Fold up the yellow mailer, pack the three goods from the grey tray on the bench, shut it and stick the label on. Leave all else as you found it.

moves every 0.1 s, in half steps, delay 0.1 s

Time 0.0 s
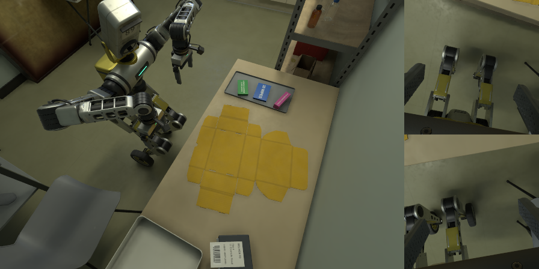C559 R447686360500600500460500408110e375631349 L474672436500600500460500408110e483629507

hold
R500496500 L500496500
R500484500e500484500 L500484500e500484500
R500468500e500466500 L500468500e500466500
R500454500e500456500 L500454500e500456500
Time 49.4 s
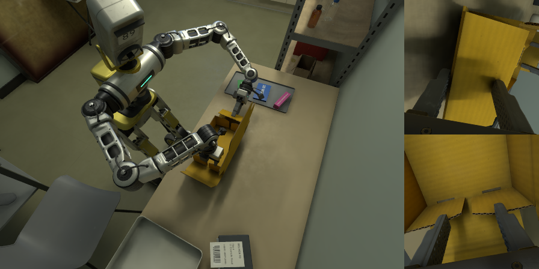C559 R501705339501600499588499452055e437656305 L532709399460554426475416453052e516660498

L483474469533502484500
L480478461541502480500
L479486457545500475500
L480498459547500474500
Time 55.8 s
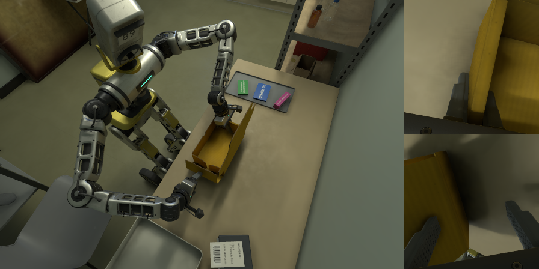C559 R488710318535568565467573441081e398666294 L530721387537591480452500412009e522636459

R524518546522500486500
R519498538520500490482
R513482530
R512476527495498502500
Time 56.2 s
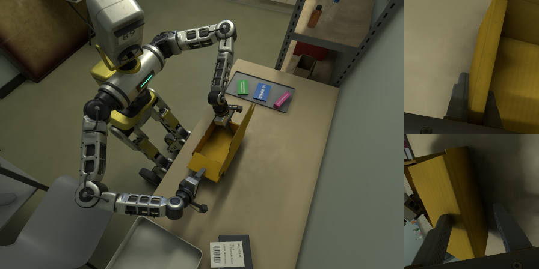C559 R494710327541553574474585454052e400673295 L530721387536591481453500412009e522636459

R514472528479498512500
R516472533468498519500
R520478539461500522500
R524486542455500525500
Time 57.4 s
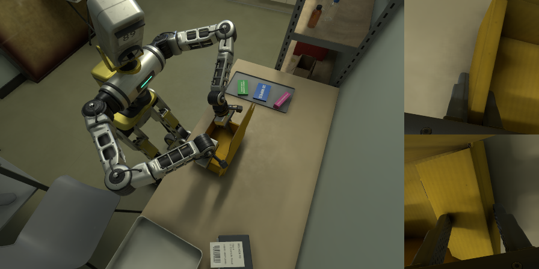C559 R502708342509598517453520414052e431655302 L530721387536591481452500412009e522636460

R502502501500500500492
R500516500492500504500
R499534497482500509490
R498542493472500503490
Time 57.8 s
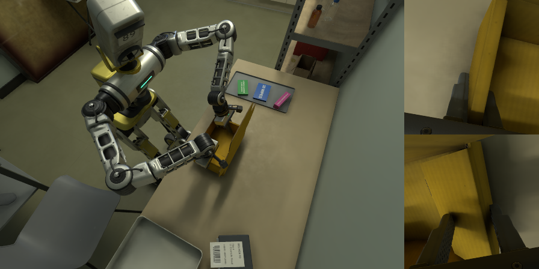C559 R501710341507599513452515413037e432655302 L530721387536591481453501412009e522636460

R499538489465502490485
R501528484468502476500
R503528484474500470490
R505526480480500466477
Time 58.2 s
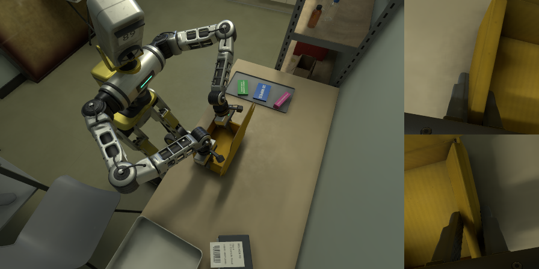C559 R502715339517598490452500412018e434654303 L530721387536592481453500412009e522636460

R508524484482502466500
R508522488485502476500
R506522489493502489500
hold
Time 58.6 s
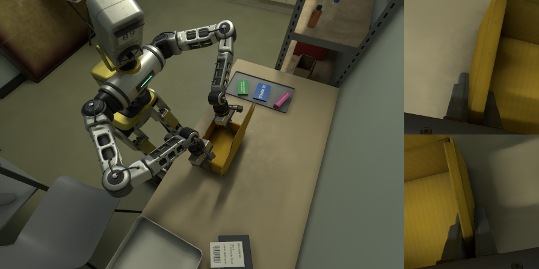C559 R502716337537591480453500412008e429656300 L530721387536592482453500412009e522636459

hold
R503524491498504499507
R504532493
R506540496
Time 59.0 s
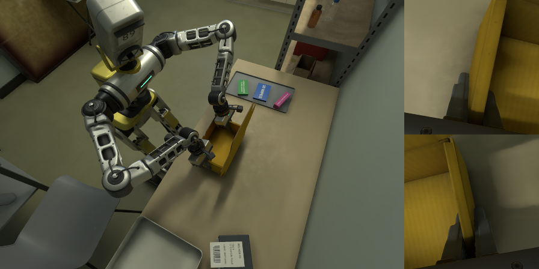C559 R502717337537591480452500412009e429656300 L530721387536592481453500412009e522636459

R503544499499502502507
R503544499e507514504
R500542500e507510504
R500544500
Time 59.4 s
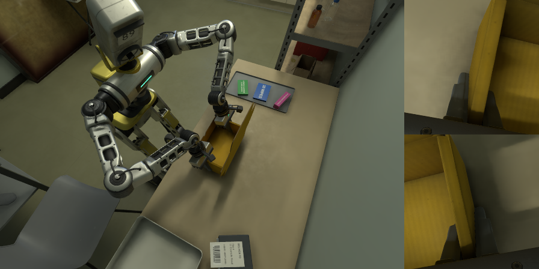C559 R503720336537591480452500412009e429658301 L530721387536592481453500412009e522636459

R500544500
R502540501498500499507
hold
R503538499
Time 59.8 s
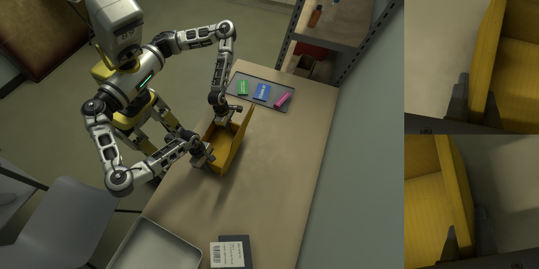C559 R503721337536591480452500412010e430657301 L529721387536592481453500412009e522636459

hold
hold
R503518499497502497490 L501498496
R505502498 L504496493
R523498489 L522496486
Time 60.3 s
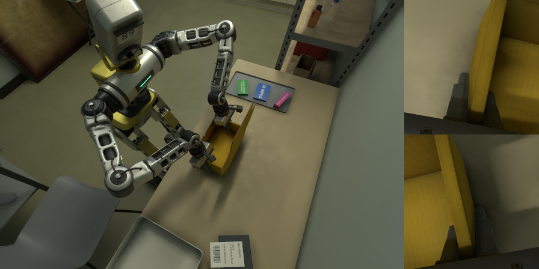C559 R503721337536591481452500412009e430657301 L529721387536592481453500412009e522636459

R544498481 L541496478
R552500478 L549498475
R548500476500502500524 L545498473498502499524
R531498485 L527496484
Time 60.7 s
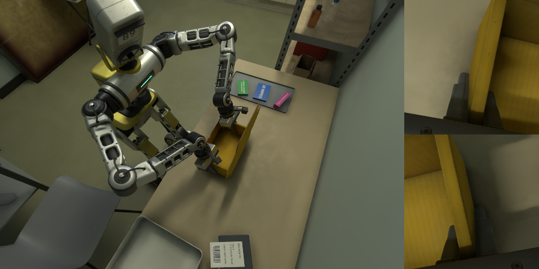C559 R510721333537591480452500412009e433658302 L537721384537591480453500412009e522637458

hold
R501500498 L503500499
R498494499 L500490500502498501500e498490495
R496460501504500506500e501472498 L499446502506500508500e492466504
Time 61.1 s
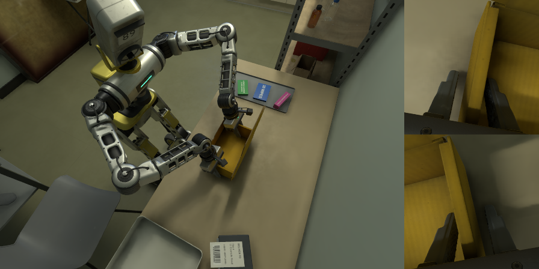C559 R514720331536591480451500413033e434658303 L540720382537591479452500412033e522638457

R493422502508500513500 L499402508509500518500e489450520
R490404499509500518500 L505386527510492520500e488450536
R487408495509498518500 L515400549509480518505e488460542
R487424487505482516500 L531434576503462510500e488470559
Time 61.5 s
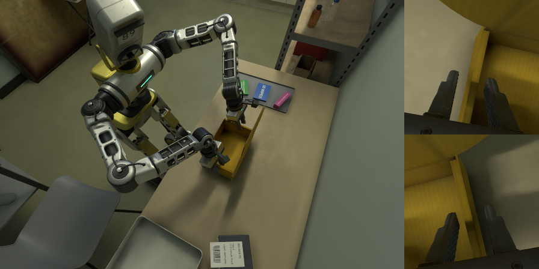C559 R512707331529594484451500413033e434650303 L541703384528595485454500411033e520629461

R486440478501464515500 L546462598497446501507e490484573
R486456474499450515500 L558482609496438499500e490494573
R484464473498442512503 L570490604497436497504e490500560
R483470469497440509500 L587496585497436497500
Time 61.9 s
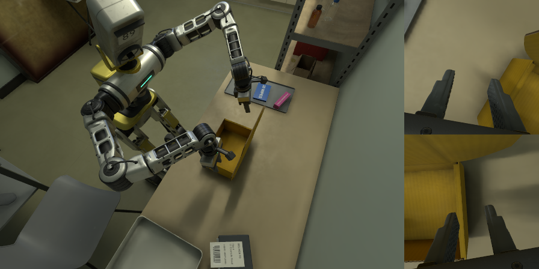C559 R509693328521597491474497404033e432643302 L550693404528596495488498401042e518625476

R485470465496438511500 L604502567497436497503
R485472463498438512500 L615506554497436497500
R483472464498438512500 L618508545497440497504
R484474467497444509500 L608506537498446495500e516520442
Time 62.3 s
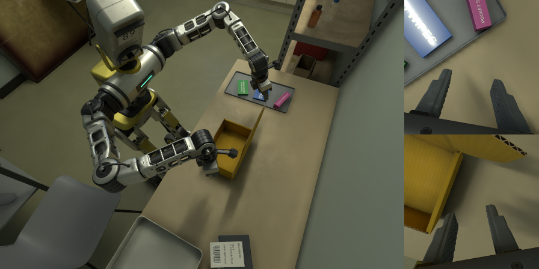C559 R505686320515599498519495402036e429642301 L571693420530595506536495407049e519628478

R486478472497450508500 L597506531499452496500
R484478471497452509500 L590518529499460496500
R484476467496446511500 L577554533499472497500
R485472465496440511503e501482504 L559570531499484497500
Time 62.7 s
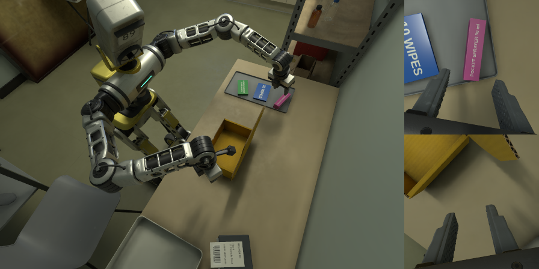C559 R502680314509600501556496417036e428641301 L593695428527595516567493426053e522635464

R483472464497438509500 L533546515
R483476469497448508500
R491488482498472506500
R499496496
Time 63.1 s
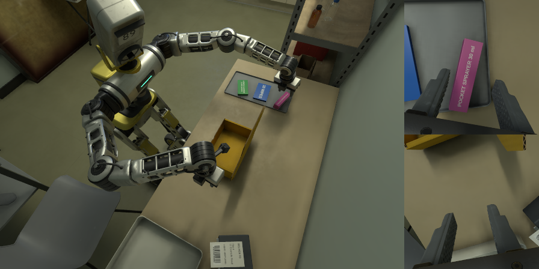C559 R498675306501600501585499448039e428638301 L601704432527595517573492432053e523644458

L500502500
hold
hold
hold
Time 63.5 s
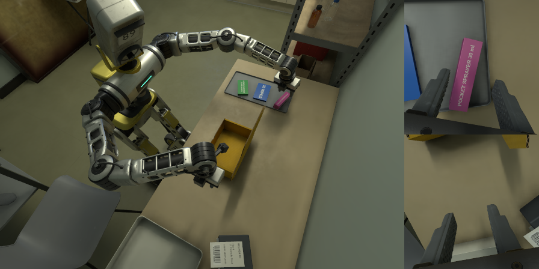C559 R498674306500600500587500451039e428637302 L600704432527595517572492431053e523643458

L500534500
L500566500
R500500500500498500500 L499566502
R500500500 L500542500
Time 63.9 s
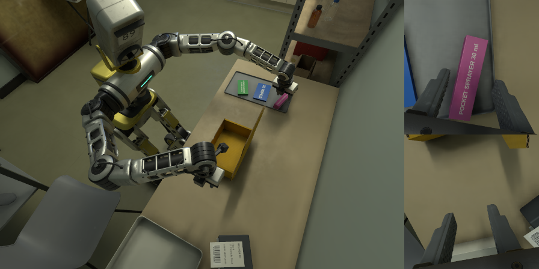C559 R498674306500600500587500451039e428637302 L600714432527595517572492431053e524649457

L500524500
L501514498
L500508500
hold
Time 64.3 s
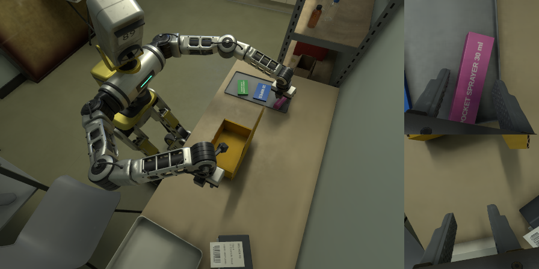C559 R498674306500600500588500452039e428637302 L601718432527595517572492431053e524651457

hold
L500500500500500500470
hold
hold
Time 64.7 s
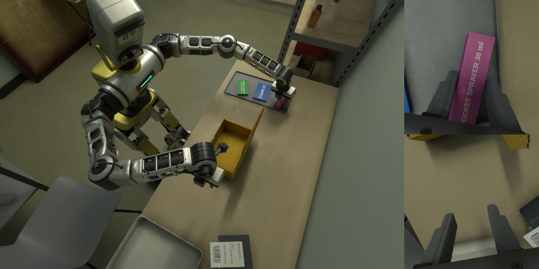C559 R498674306500600500588500452039e428637302 L600718432527595517572492431030e524651457

hold
hold
hold
L500500500500500500490
hold
L499498502
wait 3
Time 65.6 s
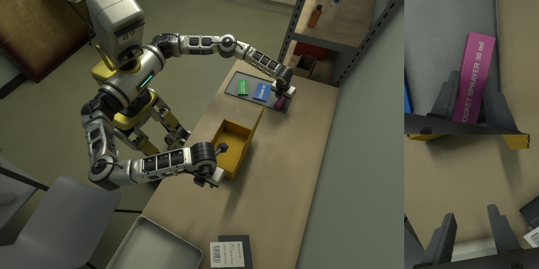C559 R498674306500600500588500452039e428637302 L600718432527595517572492431029e524651457

L498450499500514500500e499460521
L491406497502528501500
L462404487502532501500
L433436475502532501500
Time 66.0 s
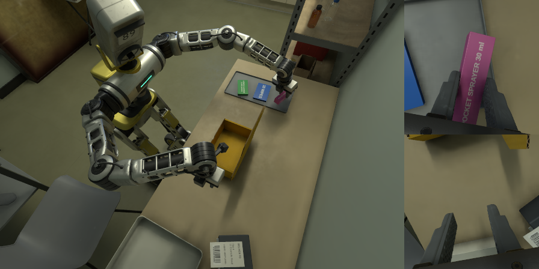C559 R498674306500600500588500452039e428637302 L599705432529595514562492422029e524643462

L412456466502532501500e487460569
L399470461503530503500e485472556
L392478458503530503500e485474543
L390482456502530501500e486476533
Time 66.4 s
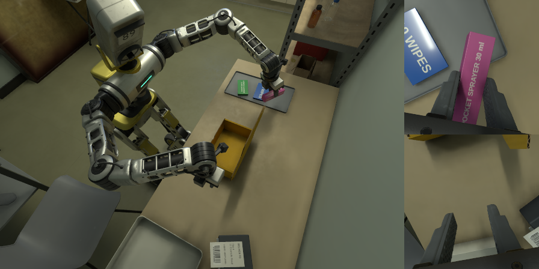C559 R498674306500600500588500452039e428637302 L579696424532594509542494410029e521633476

L392482452502530501500e490478518
L396486447503532503500e492476499
L406492434503532503500
L419496417502532501500
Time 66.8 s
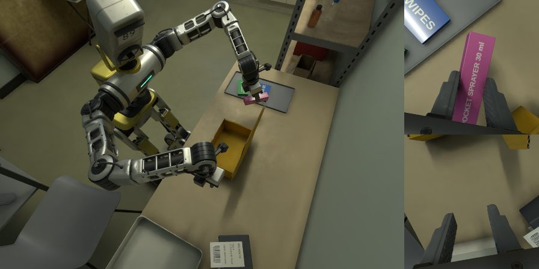C559 R498674306500600500588500452039e428637302 L554692411533594502517496402029e518627479

R500500500 L429502404502532501500
L438506398501532503500e504490421
L443508396501530503500
L445506396502530501500
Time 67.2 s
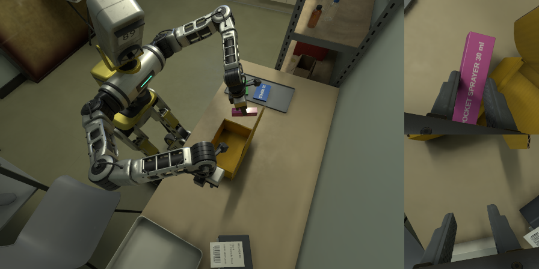C559 R498674306500600500588500452039e428637302 L542693393532595496496497400029e519625467

L445506396502532501500
L445506396500532500500e486504411
L445506396500530500500e480504411
L445506396502530501500e476512411
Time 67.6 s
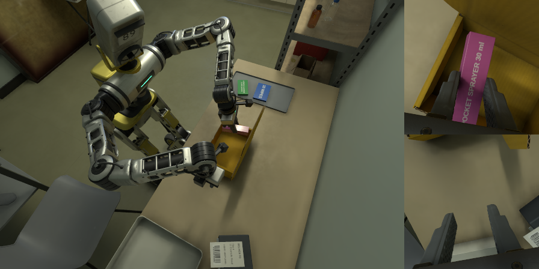C559 R498674306500600500588500452039e428637302 L530694370530595490473499404029e517626448

L445508396502532501500e471518412
L446508399500530500500
L464504433500520500500
L486500474
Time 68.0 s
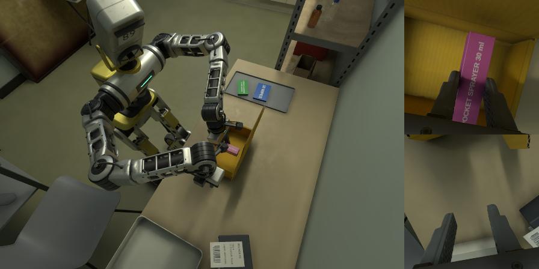C559 R498674306500600500588500452039e428637302 L518696348527595486453500412029e511630429

hold
hold
L506538496500498500500
L509574492500496500500
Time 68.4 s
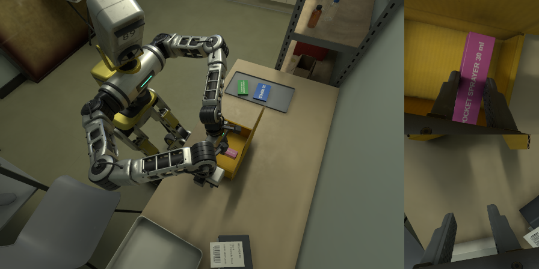C559 R498674306500600500588500452039e428637302 L517696347527595485452500412029e510631426

L506592494e501544484
L503586499e501540485
L500562500e501530492
L500534500
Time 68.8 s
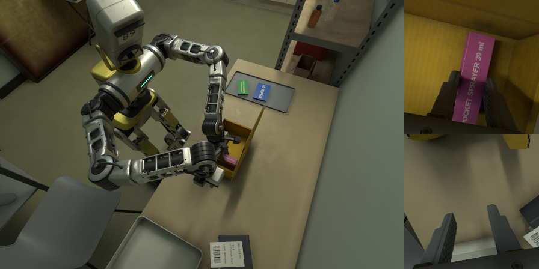C559 R498674306500600500588500452039e428637302 L518715346527595486453500412029e510640423

L500514500
L500508500500500500517
hold
hold
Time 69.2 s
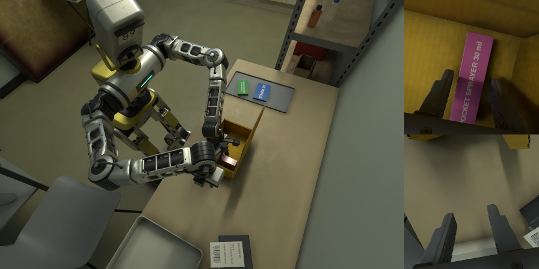C559 R498674306500600500588500452039e428637302 L518719346527595486453500412046e510642422

hold
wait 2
L497448501
L496398507
L504382525501506498500e506432538
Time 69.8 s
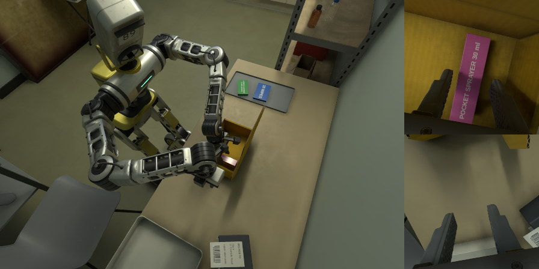C559 R498674306500600500588500452039e428637302 L518711346527595485453500412046e510640422

L516400546504514501508e515440556
L534436573508528503500e529462582
L547470597509542503514e539486602
L554492607511546504500e537502612
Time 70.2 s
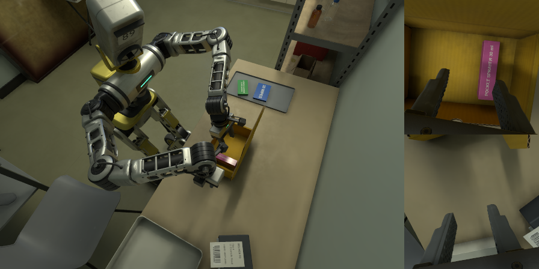C559 R498674306500600500588500452039e428637302 L525693361524596484437503423060e516628441

L553498609511546504507e528506609
L553500609511544504500
L555498610511544504506
L555500610511544504500
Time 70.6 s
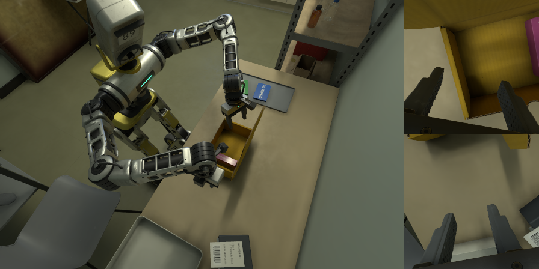C559 R498674306500600500588500452039e428637302 L536692385516598485414506449073e521631465

L555500610511546504506e497516590
L555500610511546504500e492514580
L556500608511546504506e489514570
L561506606511546504500e489516557
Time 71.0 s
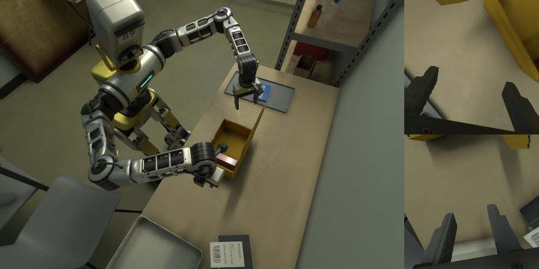C559 R498674306500600500588500452039e428637302 L547692406509599488403506476085e520633479

L564512602511546504506
L569518600511546504500
L572522599512546502506
L572524597510546501500
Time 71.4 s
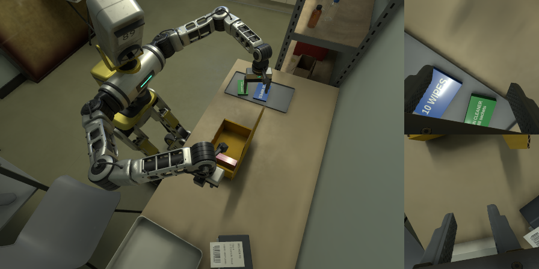C559 R498674306500600500588500452039e428637302 L561695428502600494401503511097e518638490

L569530594510542501500e500514506
L557554581508530501500e501516503
L542574563504518499500
L524556536
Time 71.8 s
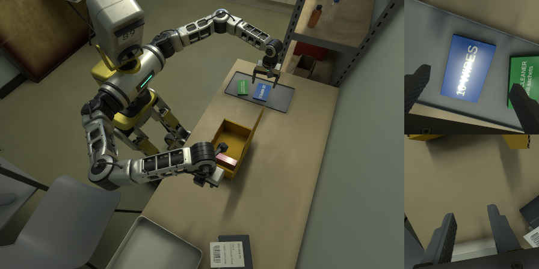C559 R498674306500600500588500452039e428637302 L574704447500600499407500536097e518642492

hold
hold
hold
L500500500
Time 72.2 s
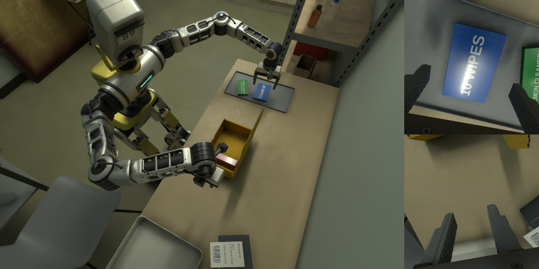C559 R498674306500600500588500452039e428637302 L576709450500600500408500538097e518645492

hold
L500518500500500500490
L499552502
L499568502
L500554500
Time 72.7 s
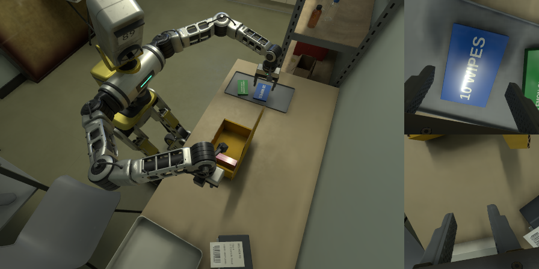C559 R498674306500600500588500452039e428637302 L576714450500600500408500538087e519647492

L501532498
L500518500
L500510500
hold
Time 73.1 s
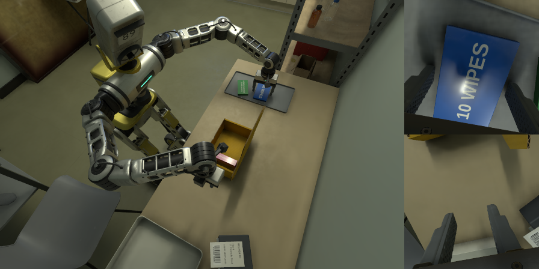C559 R498674306500600500588500452039e428637302 L576723450500600500408500538087e519650491

L500502500
L500500500500500500481
hold
hold
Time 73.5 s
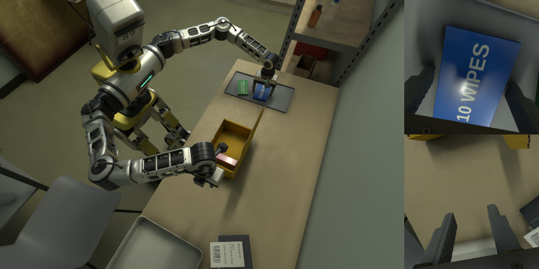C559 R498674306500600500588500452039e428637302 L576723450500600500408501538082e519651491

hold
hold
L500500500500500500493
L500500500500500500504
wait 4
L498450499500482500500
L494404492500464500500e496456507
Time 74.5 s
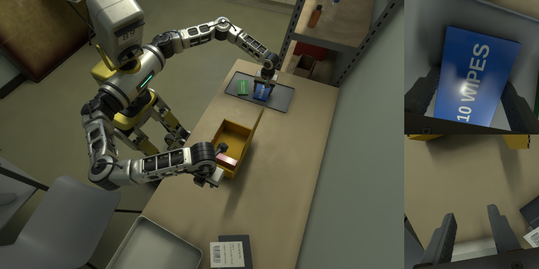C559 R498674306500600500588500452039e428637302 L576723450500600500408500538073e519651491

L479396469500454500500
L458420443501452503500
L444444422501454503500
L438458411500456500500
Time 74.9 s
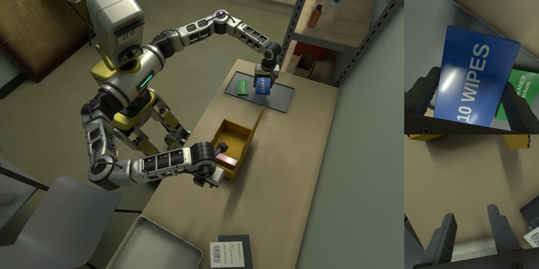C559 R498674306500600500588500452039e428637302 L572704443500600500400500508073e518642492

L436464408500456500500e507474467
L436464408499458502500e505466460
L435472406499458502500
L436480404500456500500
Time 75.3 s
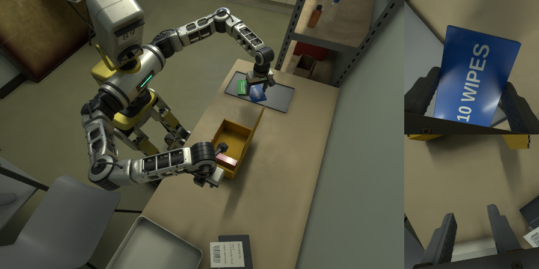C559 R498674306500600500588500452039e428637302 L558695424500600500403500476073e519636485

L442490399498456499500
L444500398497456501500e507484424
L445506396499456502500e503488418
L445508396500456500500e499492411
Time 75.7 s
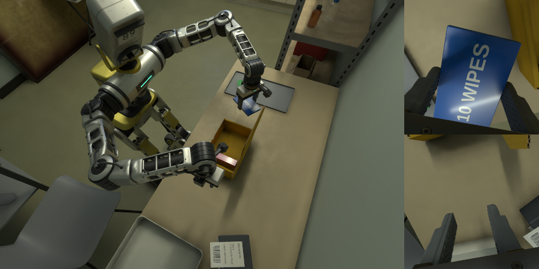C559 R498674306500600500588500452039e428637302 L545693402500600500416500446073e521633470

L445510396498458499500e493496409
L447510395498458499500e486496406
L447510397498456499500
L450508405500460500500
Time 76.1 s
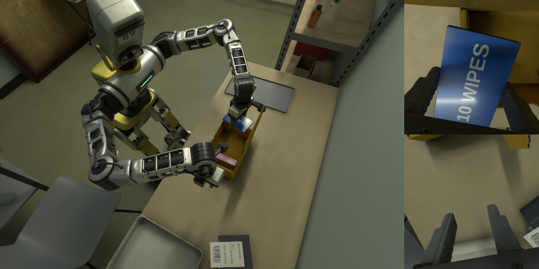C559 R498674306500600500588500452039e428638302 L533695380500600500437500422073e520631450

L468504440500476500500
L488502479498492499500
hold
hold
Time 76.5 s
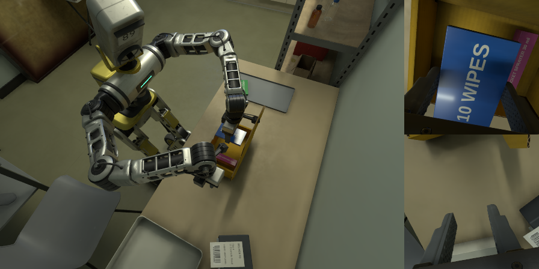C559 R498674306500600500588500452039e428637302 L526696366500600500453501411073e516632437

hold
hold
L508530496
L513558494
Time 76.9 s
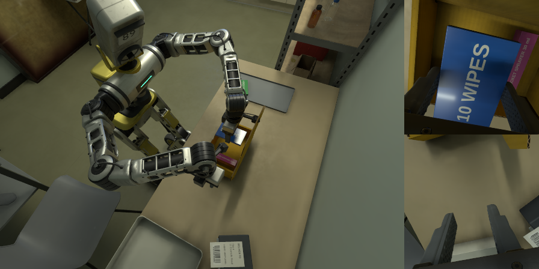C559 R498674306500600500588500452039e428637302 L526698366500600500453500412073e517634437

L510574495e503534484
L505572498e503530492
L500572500e503534491
L500570500e503536492
